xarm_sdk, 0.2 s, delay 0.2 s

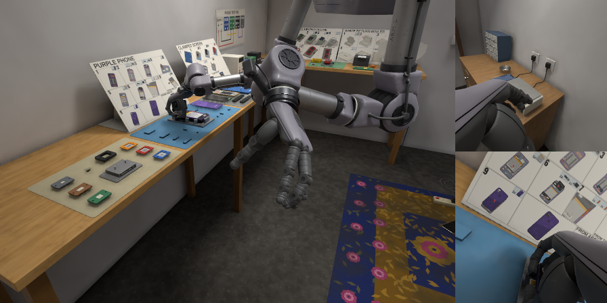R 530 -359 22, 4 4 -100, 70 -72 0, 8, tips 15 30 108, 22 62 109, 5 44 65, -12 41 58, -27 39 52. L 386 430 206, 60 28 -75, 47 -88 5, 96, tips 15 12 123, 26 -105 124, 5 -106 125, -16 -106 122, -40 -102 103. Base. Camera 497 785 457, -14 -87 -48, -99 17 -1
right.set_servo_cartesian([529.6, -358.6, 22.2, 179.8, -3.1, 44.3])
right.set_gripper_position(71)
right.move_thumb(15.1, 30.0, 108.4)
right.move_index(22.3, 62.4, 109.5)
right.move_middle(5.0, 43.7, 64.6)
right.move_ring(-11.6, 41.3, 58.2)
right.move_little(-27.5, 39.0, 52.4)
left.set_servo_cartesian([385.8, 429.8, 205.8, 176.0, -41.4, 30.7])
left.set_gripper_position(850)
left.move_thumb(15.0, 12.0, 123.1)
left.move_index(25.9, -105.4, 124.4)
left.move_middle(5.0, -106.2, 125.3)
left.move_ring(-16.1, -106.4, 121.7)
left.move_little(-39.7, -102.0, 103.2)
base.move(0.0, 0.0, 0.0)

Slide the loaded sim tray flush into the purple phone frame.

right.set_servo_cartesian([529.0, -359.5, 26.9, 179.8, -3.1, 44.2])
right.set_gripper_position(76)
right.move_thumb(15.2, 30.4, 108.5)
right.move_index(22.1, 64.5, 109.6)
right.move_middle(5.0, 43.4, 64.5)
right.move_ring(-11.7, 41.3, 58.3)
right.move_little(-27.7, 38.9, 52.5)
left.set_servo_cartesian([385.7, 429.7, 205.7, 176.0, -41.4, 30.7])
left.move_thumb(15.0, 11.9, 123.1)
base.move(0.0, 0.2, 0.0)
